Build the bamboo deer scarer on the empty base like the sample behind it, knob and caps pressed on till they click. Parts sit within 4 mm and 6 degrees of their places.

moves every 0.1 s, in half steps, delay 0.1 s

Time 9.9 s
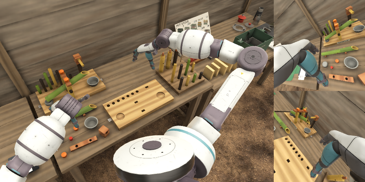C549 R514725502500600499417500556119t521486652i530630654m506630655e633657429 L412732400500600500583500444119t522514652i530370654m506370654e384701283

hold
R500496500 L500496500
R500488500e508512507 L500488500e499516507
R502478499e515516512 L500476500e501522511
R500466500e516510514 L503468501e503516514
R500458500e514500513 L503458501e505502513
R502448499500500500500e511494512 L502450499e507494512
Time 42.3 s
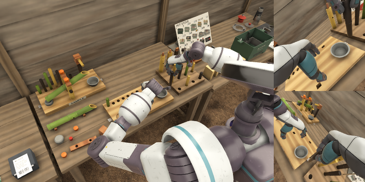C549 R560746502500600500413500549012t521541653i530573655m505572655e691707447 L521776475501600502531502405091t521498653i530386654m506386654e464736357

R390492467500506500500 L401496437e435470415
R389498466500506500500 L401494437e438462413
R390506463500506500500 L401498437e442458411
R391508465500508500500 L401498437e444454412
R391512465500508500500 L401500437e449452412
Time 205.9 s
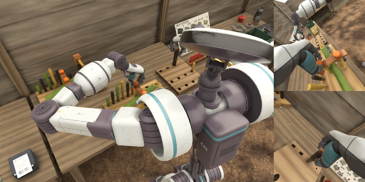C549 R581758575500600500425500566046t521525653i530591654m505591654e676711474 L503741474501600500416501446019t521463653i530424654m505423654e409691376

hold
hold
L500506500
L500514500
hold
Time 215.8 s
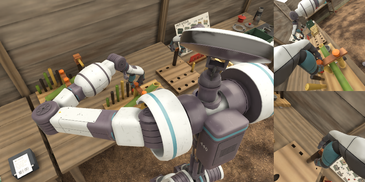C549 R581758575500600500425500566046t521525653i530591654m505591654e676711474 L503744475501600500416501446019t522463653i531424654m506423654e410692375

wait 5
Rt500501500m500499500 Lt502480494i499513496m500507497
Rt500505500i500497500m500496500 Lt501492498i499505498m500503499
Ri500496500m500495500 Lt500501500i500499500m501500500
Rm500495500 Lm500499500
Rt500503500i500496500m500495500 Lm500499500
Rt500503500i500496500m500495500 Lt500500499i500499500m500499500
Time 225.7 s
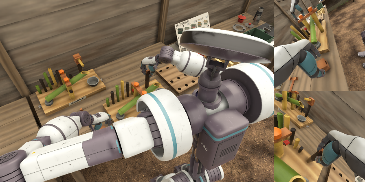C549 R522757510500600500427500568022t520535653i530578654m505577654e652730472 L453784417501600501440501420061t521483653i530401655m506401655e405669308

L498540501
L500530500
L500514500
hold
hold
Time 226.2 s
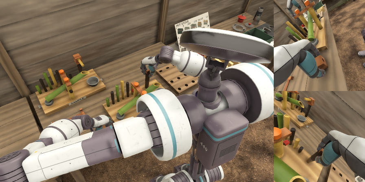C549 R522757510500600500427500568022t520535653i530578654m505577654e652730472 L453790417501600501440501420061t521483653i530401655m506401655e405673310

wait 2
Rt501512497i500493498m501495498 Lt500496500i500503500m500504500
Rt500499500i500499500m500499500 Lt500494500i500505500m500505500
Ri500501500m500501500 Li500505500m500505500
Lt500496500i500505500m500505500
Rt500501500i500501500m500501500 Lt500496500i500505500m500505500
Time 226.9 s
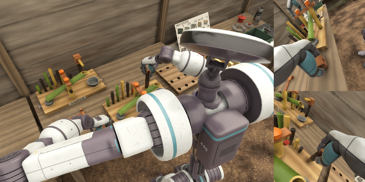C549 R522757510500600500427500568025t520533653i530579654m505578655e652730472 L453790417501600501440501420051t521477653i530406655m506406655e405672310

Rt500499500i500501500m500501500 Li500505500m500505500
Rt500496500i500505500m500505500 Lt500496500i500505500m500505500
Rt501492500i500510500m500512500 Lt500496500i500505500m500505500
Rt501494500i500508500m500510500 Lt500501500i500502500m500505500
Rt501498500i500504500m501505500 Lt500492499i500505499m500502499
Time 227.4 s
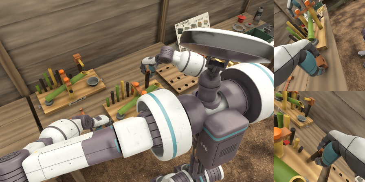C549 R522757510500600500427500568039t521528653i530587654m505586655e652730472 L453790417501600501440501420041t522474653i530413655m506413655e405672310

Lt501481496i500511497m500505498
Lt502472493i500515496m500507497
R500490500 L500494500t502474493
R500470500 L500482500t502474493i500517496m501510497
R500450500e496478518 L502470504
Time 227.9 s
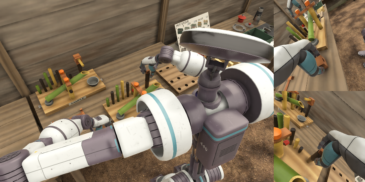C549 R522755510500600500427500568042t521527653i530589654m506589655e652730473 L453789417501600501440501420038t521472653i530414654m506413654e405672309

R500438500 L507462510500502500500
R503442501 L517452523500504500500
R504456503500500500500 L527440542497508499500
R518474513500502500500 L536428560499510498500
R540488529 L544424570500512500500e490518546
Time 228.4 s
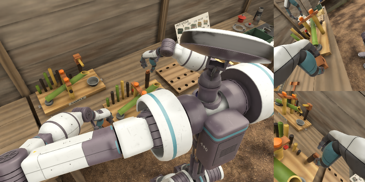C549 R523743511499600501427499568042t521527653i530589654m506589655e651725477 L457777423501600500437501422038t521472653i530414655m506413654e405670310

R567500542500502500500 L544422572500514500500e489518553
R590512550 L547422572500514500500
R602520552 L547422572500514500500
R606524551 L549426571500512500500
R605524549500498500500 L547424572500512500500
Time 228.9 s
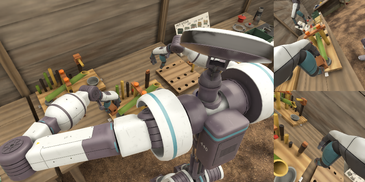C549 R545745523499600500428499569041t521527653i530589654m506589655e671718471 L469756442501600500428501431038t521472653i530414655m506413654e403677327

R603522550 L545426573500512500500
R606526551500498500500 L548428574499514498500
R606526551e577452471 L551430575499512498500e500516599
R606524551500498500500 L552430577500512500500e503510605
R606524551 L552434577500512500500e509508606
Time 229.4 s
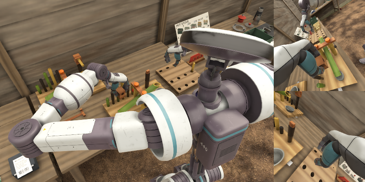C549 R568751534499600501427499568041t521527653i530589654m506589655e688710464 L480740459501600500421501438038t521472653i530414655m506413654e402682345

R604524551500498500500 L555440579500510500500e515510610
R603524550499498498500 L559450582500508500500e521508613
R603526550 L564468584500508500500e527512615
R605526549500498500500 L568482586t503474493e533514614
R602528548 L572502586502504499500e540518610
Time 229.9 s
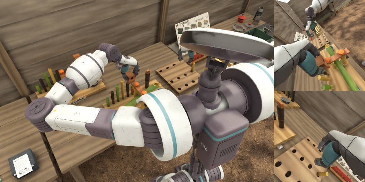C549 R595757546500600500425500567041t521527653i530589654m506589655e702699458 L495727479501600499417501445038t521472653i530414655m506413654e407684373

R597522546 L574512585
R579520538500500500500 L574516585503500501500
R553526524 L573522583
R527534513 L571522578
R510536506 L562522571502498499500e551512575
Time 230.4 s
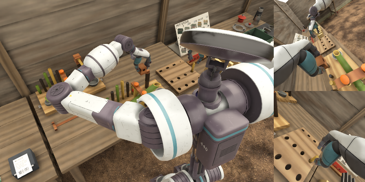C549 R614764555500600500425500566041t521527653i530589654m506589655e708694454 L514731500501600499416500446038t522472653i530414655m506413654e419689400

R501538502 L548522556
R499540498 L529524534
R501532497 L515522515
R499516498
hold
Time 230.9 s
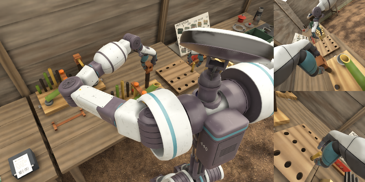C549 R615773556500600500425500566041t521527653i530589654m506589655e706697453 L523736511502600499416501445038t522472653i530414655m506413654e428692413

L497500499
hold
R500500500
hold
L500500500
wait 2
L501504502
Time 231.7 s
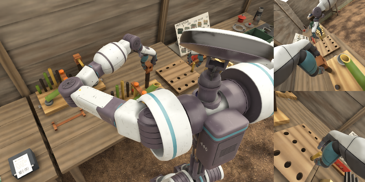C549 R615773556500600500425500566041t521527653i530589654m506589655e706698453 L523736511502600500416501445038t522472653i530414655m506413654e428692412

L502510504
L501514502
L500514500
L500510500
hold
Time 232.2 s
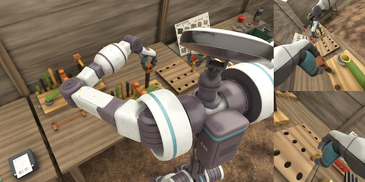C549 R615773556500600500425500566041t521527653i530589654m506589655e706698453 L523739511502600500416501445038t522472653i530414655m506413654e429693412

hold
hold
L500510500
L500520500
L500526500
L500522500
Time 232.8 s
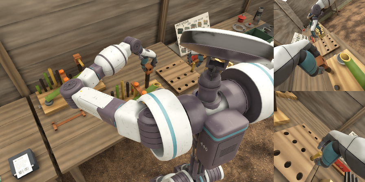C549 R615773556500600500425500566041t521527653i530589654m506589655e706698453 L523742511502600500416501445038t522472653i530414655m506413654e429695412

L500514500
hold
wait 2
Rt500502500m500498500
Rt500506500i500496500m500495500
Rm500495500
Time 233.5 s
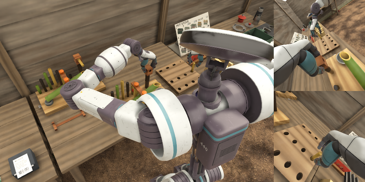C549 R615773556500600500425500566040t521528653i530589654m506588655e706698453 L523744511502600500416501445038t522472653i530414655m506413654e430696412

Rm500495500
Rt500503500i500497500m500495500
Rt500503500i500497500m500495500
Rt500503500i500496500m500495500
Rt500503500i500496500m500495500
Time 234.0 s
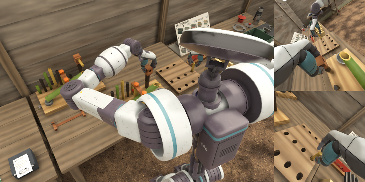C549 R615773556500600500425500566026t521534653i530583654m506579655e706698453 L523744511502600500416501445038t522472653i530414655m506413654e429696412

Rt500504500m500495500
Rt500504500i500496500m500495500 Lt504474493
Rt500504500m500495500
Rt500504500i500496500m500495500
Rt500504500i500496500m500495500
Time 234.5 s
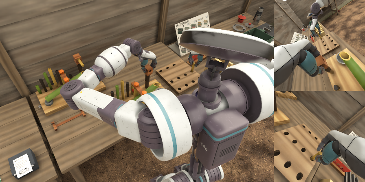C549 R615773556500600500425500566016t522539653i530578654m506572655e706698453 L523744511502600500416501445038t523472653i530414655m506414654e429696412

Rt500504500i500496500m500494499
Rt499499500i500496500m500500499
Ri500496500
Rt499502499i500501500m500499499
Rt501509498i500499499m500496499 Lt502474493m500509497
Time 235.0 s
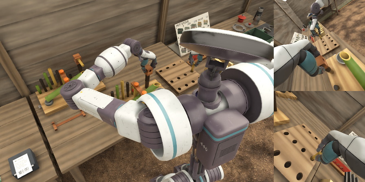C549 R615773556500600500425500566011t521540654i530573655m506570654e706698453 L523744511502600500416501445038t523472653i530414655m506414654e430696412

Rt501513497i500496498m500495499
Rt501512497i500494498m500495498
R500496500m500494498
R500480500
R500460500
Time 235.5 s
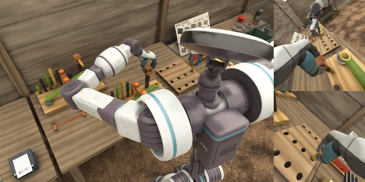C549 R615772556500600500425500566007t522543653i530573654m506569655e706697453 L523744511502600500416501445038t523472653i530414655m506414654e429696412

R500454500
R498460496 Lt501474493
R492470489504498503500
R483474480509496504500
R469486458519494506500
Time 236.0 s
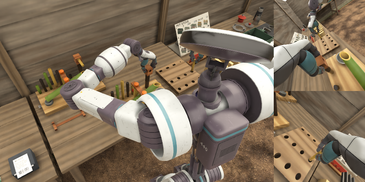C549 R614763555499600501425499566007t522543653i530573654m505568655e708693453 L523744511502600500416501445038t523472653i530414655m506414654e429696412

R454496438527494508500
R437504420533492512500t500511497i499494498
R432504414537490514500t500512496i499493497
R434506417534488514500t500514496i499492497m501494497
R441506427532490513500
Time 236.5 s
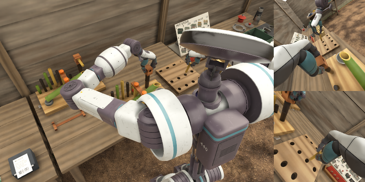C549 R600762539490596528422475557007t522543653i530573654m505568655e716690443 L523744511502600500416501445038t523472653i530414655m506414654e429696412

R444508432531490511500
R447508433531492511500
R448508432531492511500
R444510428533490512500
R435512419536490513500
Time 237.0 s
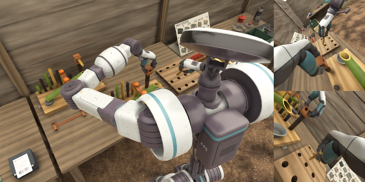C549 R587763524480585548421457544007t522543653i529573654m506568655e716706430 L523744511502600500416501445038t523472653i530414655m506414654e429696412

R429516413539490513500
R426516410539492513500
R426512410539490513500
R428504416539490513500
R437494423539490513500
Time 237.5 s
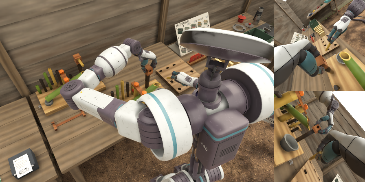C549 R568764502466560572425436517007t522543653i529573654m506568655e697745389 L523744511502600500416501445038t523472653i530414655m506414654e430696412

R444484432539490513500
R452476439539488513500
R458470445539488513500
R460466451536488513500
R462464457536490513500 Lt501475493
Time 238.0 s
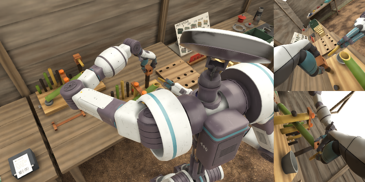C549 R555758487455532583431428490007t522543653i529573654m506568655e681756368 L523744511502600500416501445038t523472653i530414655m506414654e430696412

R463462468534490514500e438526465
R463464477532490513500e442526481
R465470494524492508500
R469480505516494505500
R482488509509496504500
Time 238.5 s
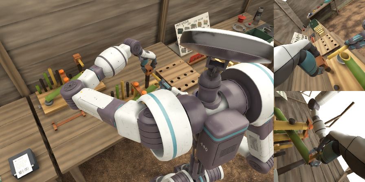C549 R545748480447502585440429464007t522543653i529573654m506568655e665763361 L523744511502600500416501445038t522472653i530414655m506414654e430696412

hold
R500500500
hold
hold
hold
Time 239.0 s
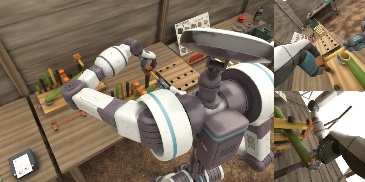C549 R543746481445499584442429461007t522543653i529573654m506568655e664764363 L523744511502600500416501445038t522472653i530414655m506414654e430696412

R499502507503502501500
R498502513
R494502514
R493500513t499514496i500492498m500493497
R496500509
